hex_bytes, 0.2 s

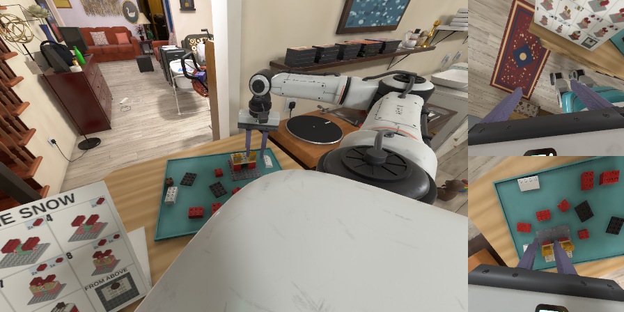R 79 411 500, 0 100 1, -99 0 17, 40. L -301 151 -210, 0 100 0, 50 0 87, 128. Base. Head -60 40. Camera 533, 0 65 76, 100 0 0

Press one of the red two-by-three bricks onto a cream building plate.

8D87BE8C7806807C62B0C800800800800800800000800800800800800
